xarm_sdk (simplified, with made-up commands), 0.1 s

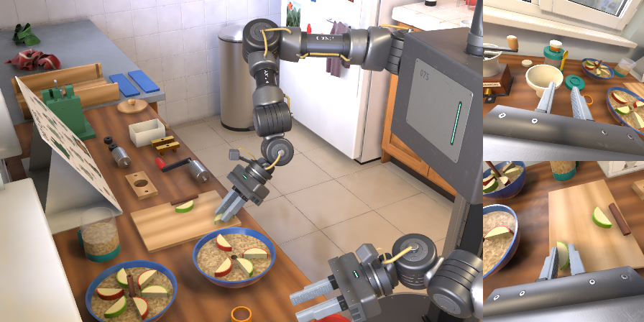R 605 -112 29, 72 18 -67, 25 -97 0, 20. L 569 332 143, 94 -8 -34, -9 -100 0, 31. Camera 822 928 816, -21 -83 -51, -97 25 -1
right.set_servo_cartesian([604.7, -112.0, 28.8, 179.9, -48.0, 14.5])
right.set_gripper_position(155)
left.set_servo_cartesian([568.7, 331.7, 142.7, 179.3, -70.2, -4.3])
left.set_gripper_position(238)

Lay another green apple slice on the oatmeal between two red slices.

right.set_servo_cartesian([604.8, -111.9, 38.6, 179.9, -48.1, 14.6])
right.set_gripper_position(132)
left.set_servo_cartesian([568.7, 331.8, 142.7, 179.3, -70.2, -4.3])
